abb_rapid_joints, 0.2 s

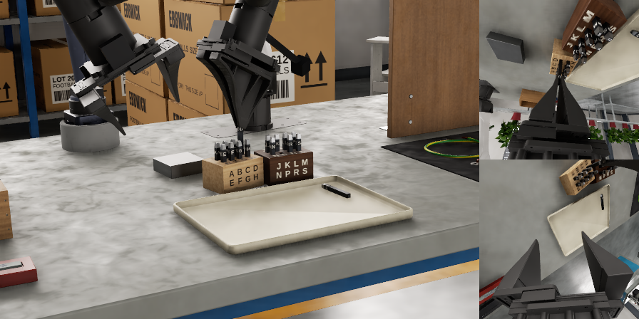R joints 20 24 76 64 67 38, 407 -74 137, 9 45 -89, 22 86 46, 75. L joints 30 7 104 50 69 -51, 352 98 92, 8 -46 -89, 99 11 3, 5. Camera 1297 -476 330, -83 50 -26, 52 85 -3
T_ROB_R: MoveAbsJ [20.4,24.4,76.3,64.3,67.0,37.6], vmax, fine, tool0;
T_ROB_R: g_MoveTo 75.0;
T_ROB_L: MoveAbsJ [30.0,7.2,104.3,50.2,69.0,-50.8], vmax, fine, tool0;
T_ROB_L: g_MoveTo 4.9;

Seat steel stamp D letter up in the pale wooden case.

T_ROB_L: MoveAbsJ [30.0,7.2,104.7,49.7,69.1,-50.7], vmax, fine, tool0;
T_ROB_L: g_MoveTo 0.0;
